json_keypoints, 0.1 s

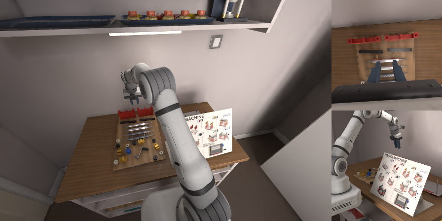R 706 227 1082, 20 1 -98, 3 -100 0, 28. Base. Camera 6 135 1608, 73 -14 -67, -18 -98 0
{"arm": {"points": [681.8, 226.0, 1199.3, 705.5, 251.0, 1081.9, 706.9, 203.1, 1081.8]}, "base": [0.0, 0.0, 0.000]}

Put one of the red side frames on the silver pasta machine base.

{"arm": {"points": [727.6, 197.0, 1178.8, 752.1, 222.1, 1061.6, 753.5, 174.2, 1061.4]}, "base": [0.1, 0.0, 0.000]}
